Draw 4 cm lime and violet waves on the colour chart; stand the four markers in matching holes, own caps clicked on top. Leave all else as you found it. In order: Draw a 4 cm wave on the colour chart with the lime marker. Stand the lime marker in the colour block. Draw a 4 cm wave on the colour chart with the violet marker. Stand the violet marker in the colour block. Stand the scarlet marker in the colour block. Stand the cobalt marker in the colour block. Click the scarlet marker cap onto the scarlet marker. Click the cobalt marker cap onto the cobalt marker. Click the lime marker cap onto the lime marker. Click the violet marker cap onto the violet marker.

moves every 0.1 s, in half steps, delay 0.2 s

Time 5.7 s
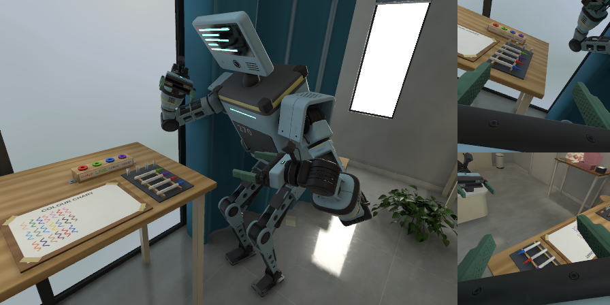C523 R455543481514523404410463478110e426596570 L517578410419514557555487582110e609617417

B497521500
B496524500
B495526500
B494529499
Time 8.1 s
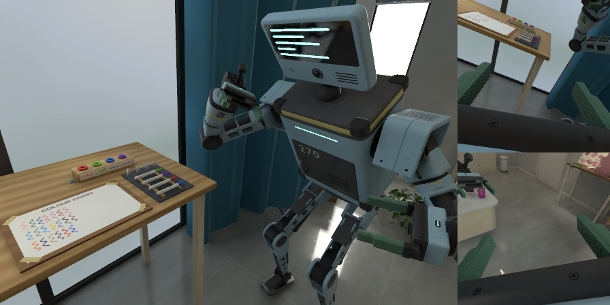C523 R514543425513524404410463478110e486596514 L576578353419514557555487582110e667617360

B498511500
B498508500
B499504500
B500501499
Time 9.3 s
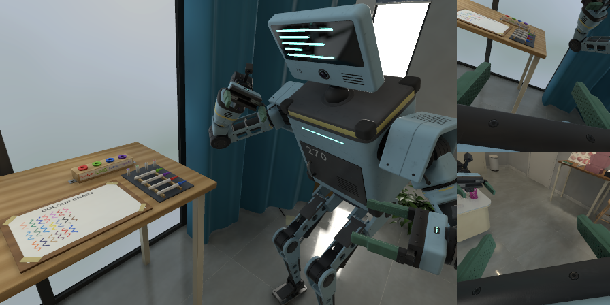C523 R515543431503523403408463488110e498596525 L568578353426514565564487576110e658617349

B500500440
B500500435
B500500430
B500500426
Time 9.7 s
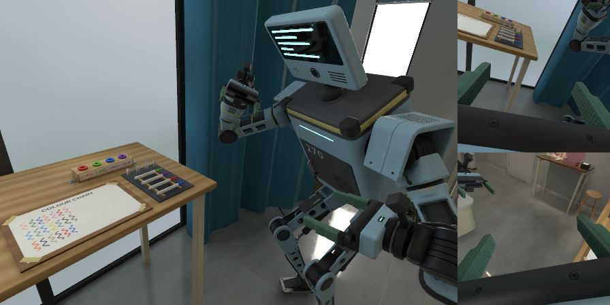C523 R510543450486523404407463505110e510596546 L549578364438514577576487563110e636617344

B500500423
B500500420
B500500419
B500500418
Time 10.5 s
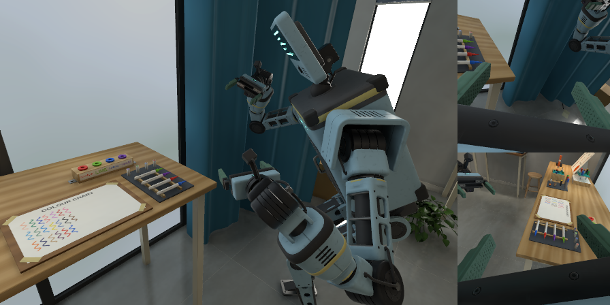C523 R513543499445523420419463545110e552596585 L511578405478514597596486523110e583617348

B500500424
B500500427
B500500430
B500500434
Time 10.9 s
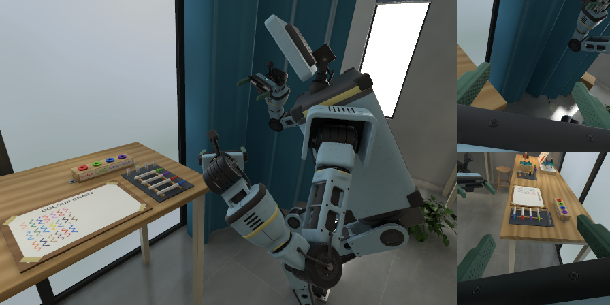C523 R526543527426523438434463565110e590596600 L498578437505514599599487496110e549617365

B500500439
B500500446
B500500451
B500500457
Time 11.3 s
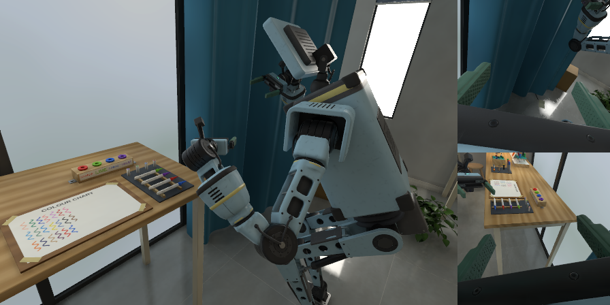C523 R538543543416523452446463576110e610596603 L494578459523514596597487479110e535617376

B500500464
B500500472
B500500479
B500500486
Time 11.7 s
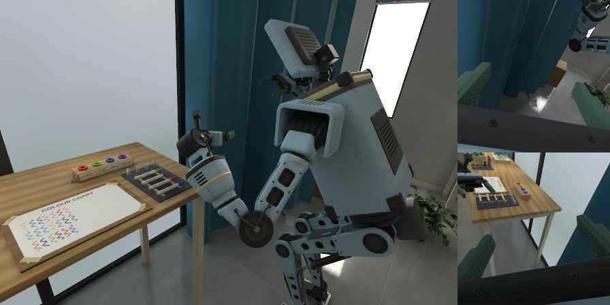C523 R549543553410523463457463582110e628596603 L494578476535514592593487466110e523617389

hold
hold
hold
hold
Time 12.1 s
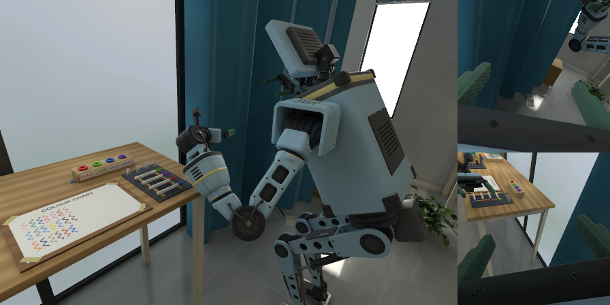C523 R552543556408523467461463584110e634596602 L495578482539514591592487462110e520617393

hold
L492502499501492512500
L482506499501484524493
L470508497499476536500
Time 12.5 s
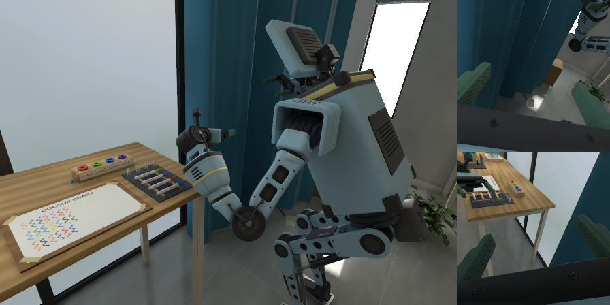C523 R552543556408524467461463584110e634596602 L494578482537515592593490465110e520617393

L461510494496470545489
L454512491490466554500
L450512489485464558494
L447514489478466558500
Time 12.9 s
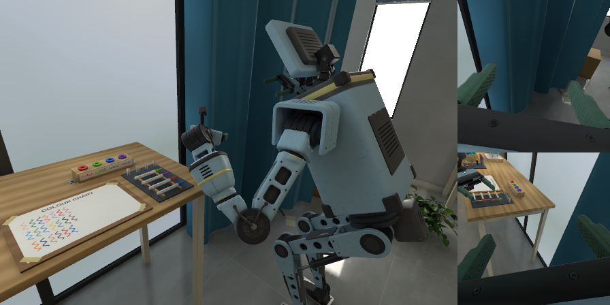C523 R552543556408523467461463584110e634596602 L486580480510527596597521485096e523617390

L446514487473466557493
L445514483466468555500
L446516480458470551492
L445516479450472544500e462446478
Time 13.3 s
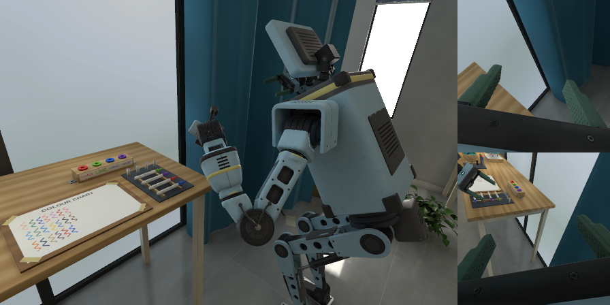C523 R552543556408523467461463584110e634596602 L476583478476540588583555498083e524615387

L443516477446472537492
L442516475439474532500
L445516476439478525492
L460512480452486513500e445402496
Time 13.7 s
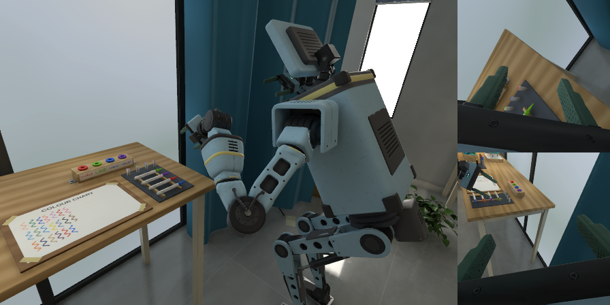C523 R552543556408523467461463584110e634595602 L464587473445557561563576486067e517603382

L474508485468492504500e464434504
L480506490476494501500e472448506
L483506490477494499500e473434507
L481506487477492499500e478454507
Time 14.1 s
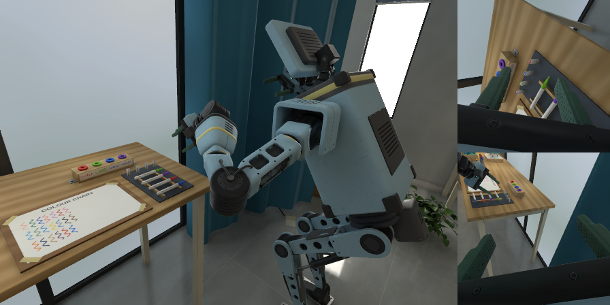C523 R552543556408524467461463584110e634595602 L455589469435568533559573465059e503579380

L479506485477494499490e478508528
L476508488471496494500e469536550
L473510487467496489500e465532560
L471508487465496489500e467522559
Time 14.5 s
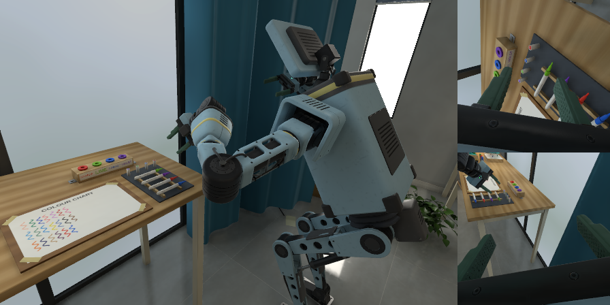C523 R552543556408524467461463584110e634596602 L450591466435574516562564455049e497578386

L471510484465496486488
L468510484467496479500
L467512485470498472500e474496549
L467514485472500471491e474468539
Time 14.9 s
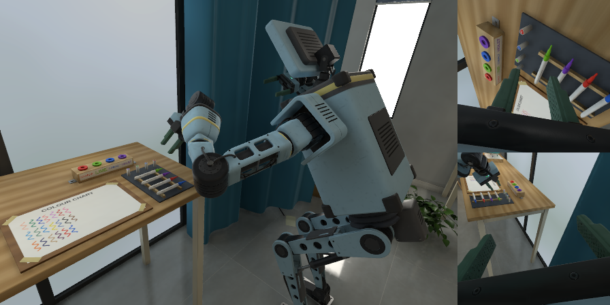C523 R552543556408524467461463584110e634595602 L445593463442582496568546443037e492581396

L460524480475502466500e479460525
L455538476481504457500e481470531
L464546482489504461500e486480525
L482544489497502475500e495486506
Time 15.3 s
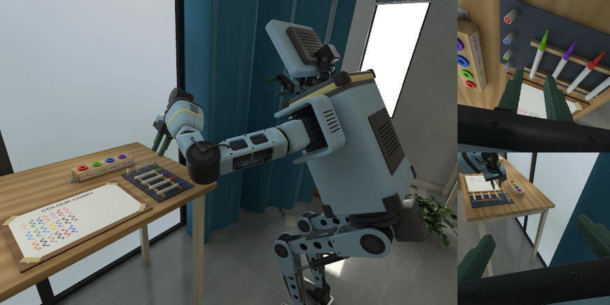C523 R552543556408523467461463584110e634595602 L435599458469592478576510436028e486575407

L492528493502502489500e499494498
L498510497e500498497
L500502500500500500500
hold
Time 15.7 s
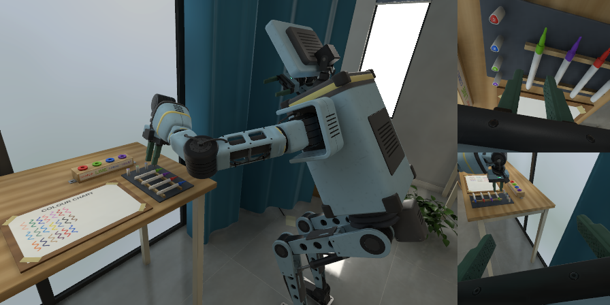C523 R552543556408524467461463584110e634596602 L433605457480595477576500435028e485573408

L500502500
L500514497
L500530493e505494484
L496540491e505494484
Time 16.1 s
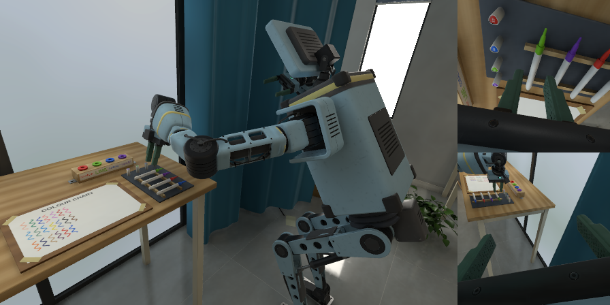C523 R552543556408523467461463584110e634596602 L433607457480595477576500435028e485573407

L494540492
L496536491
L495526494
L498516497501500502500
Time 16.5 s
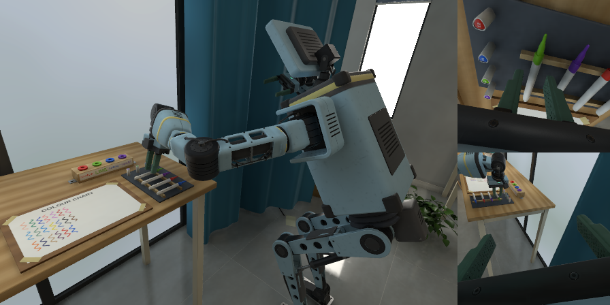C523 R552543556408523467461463584110e634596602 L432615455480595476576500435028e486573405

hold
hold
L498500501500500500471
hold
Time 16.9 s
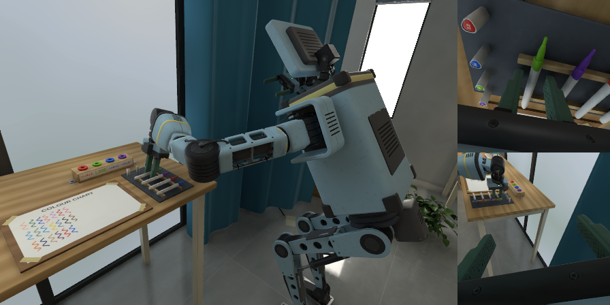C523 R552543556408523467461463584110e634596602 L431617454479595477576500435028e486574404

L500500500
hold
hold
hold
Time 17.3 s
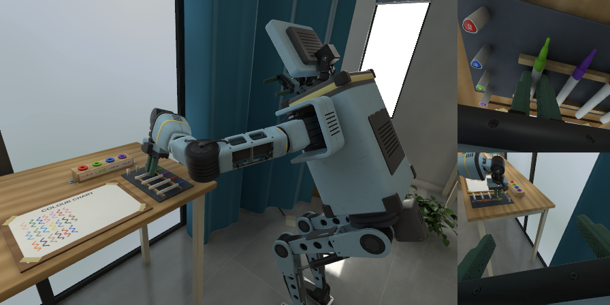C523 R552543556408524467461463584110e634595602 L431617454479595477576500435009e486574404

L500476500
L496454495498500501500
L480448470492500506500
L460456442485500511500
L440470418480500517500
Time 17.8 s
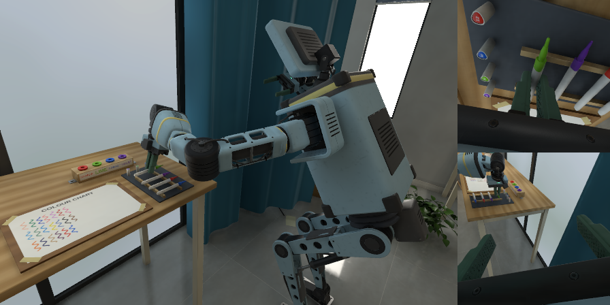C523 R552543556408524467461463584110e634595602 L431612454479595476576501435009e486572404

L429484403478502521500
L427492397477502522500
L426492396475502523500
L426492396473502525500
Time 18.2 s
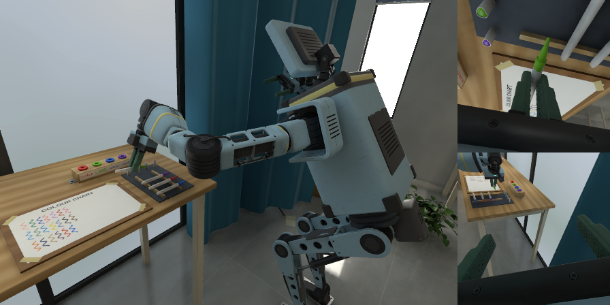C523 R552543556408523467461463584110e634596602 L417605434467587463575500434009e488568399

L426492396475502523500
L424490397475502523500
L426490398475502523500
L430496405475502523500
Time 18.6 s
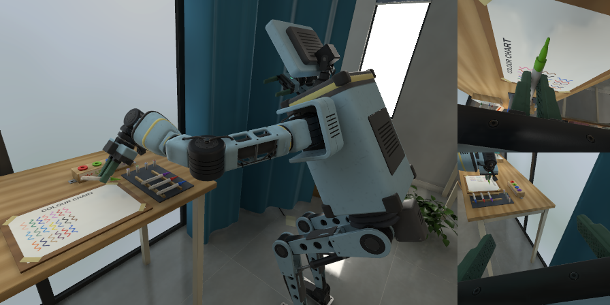C523 R552543556408523467461463584110e634596602 L401603411453571448574500433009e490568395

L439502416477504522500
L459516444483504517500
L479526471489502513500
L490520490
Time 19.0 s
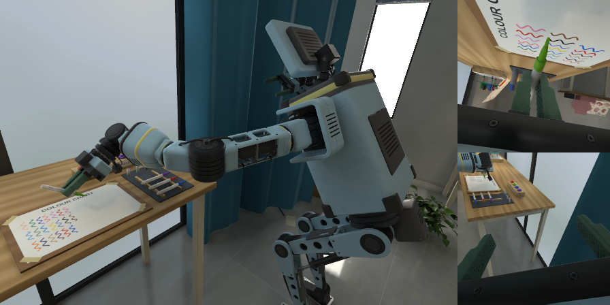C523 R552543556408524467461463584110e634596602 L388602393443555438574500432009e490569396

L497508500
hold
hold
L502512499
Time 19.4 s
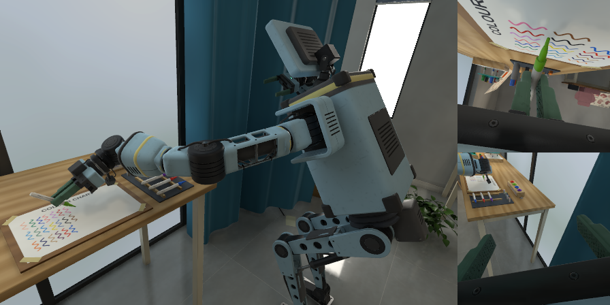C523 R552543556408524467461463584110e634595602 L385606389440548436573500432009e490571396

L500522497
L500522497
L500512500
L497506500
